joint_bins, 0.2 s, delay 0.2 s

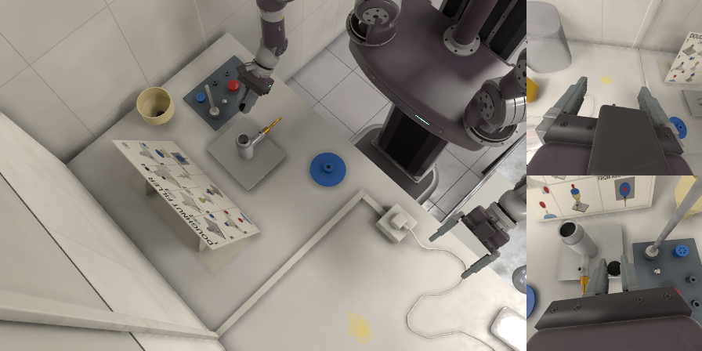R joints 55 39 77 65 120 45 -1, 365 -381 115, 70 8 -71, 10 -99 0, 24. L joints 60 7 51 125 -65 -59 -2, 348 334 351, 84 -10 -53, -12 -99 0, 94. Torso joints 862. Base. Camera 758 218 1506, -19 -26 -95, -73 69 -4

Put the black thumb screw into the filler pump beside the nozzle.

116 129 127 130 117 128 127 1 128 128 128 128 128 128 128 255 128 128 128 128
